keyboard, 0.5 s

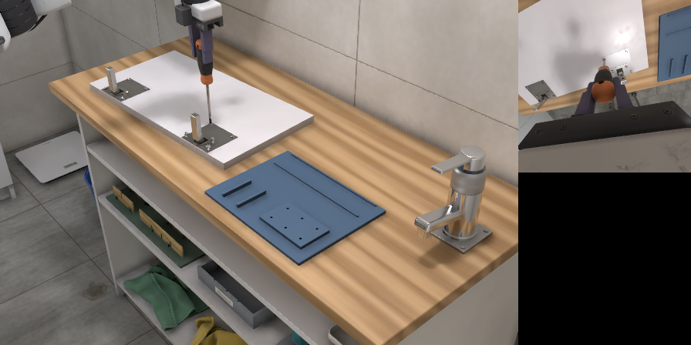R -141 583 1283, 0 100 0, 59 0 -80, 31. Camera 778, -2 57 82, 100 4 0

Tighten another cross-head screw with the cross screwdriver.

> d1 r5 s1 q21 x10
